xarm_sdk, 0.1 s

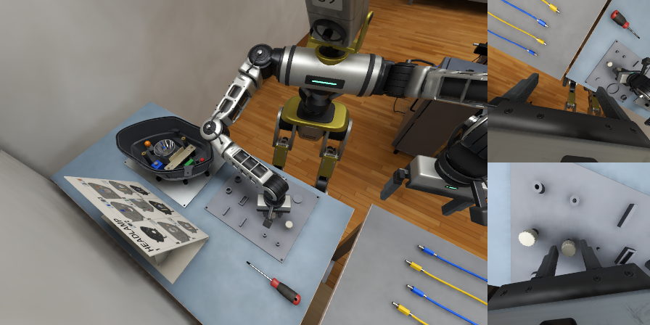R 445 -67 31, 0 -1 -100, 25 -97 1, 42. L 459 240 366, 0 0 -100, 0 -100 0, 110. Base. Camera 763 -15 836, -52 -23 -82, -32 94 -7
right.set_servo_cartesian([445.2, -66.5, 30.8, 179.7, 0.4, 14.2])
right.set_gripper_position(327)
left.set_servo_cartesian([459.2, 239.8, 365.9, 180.0, 0.0, 0.0])
left.set_gripper_position(850)
base.move(0.0, 0.0, 0.0)

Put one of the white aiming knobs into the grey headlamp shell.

right.set_servo_cartesian([445.8, -66.7, 31.0, 179.7, 0.3, 14.2])
right.set_gripper_position(18)
left.set_servo_cartesian([459.1, 239.5, 366.1, 180.0, 0.0, 0.0])
